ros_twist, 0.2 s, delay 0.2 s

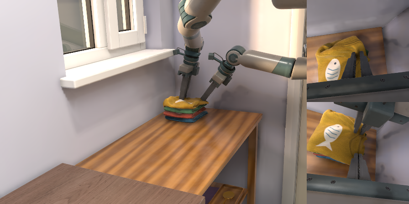R 588 -173 863, 62 5 -78, 29 -94 18, 2. L 687 -135 861, 26 5 -97, 30 -95 3, 13. Base. Camera -388 1035 1285, 71 -65 -27, -68 -73 -5

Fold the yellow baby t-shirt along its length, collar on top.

right_twist: {linear: {x: 0.000, y: 0.000, z: 0.000}, angular: {x: 0.00, y: 0.00, z: 0.00}}
right_gripper: {position: 0.000}
left_twist: {linear: {x: 0.004, y: -0.008, z: -0.004}, angular: {x: -0.02, y: -0.03, z: 0.00}}
left_gripper: {position: 0.007}
cmd_vel: {linear: {x: 0.000, y: 0.000}, angular: {z: 0.00}}
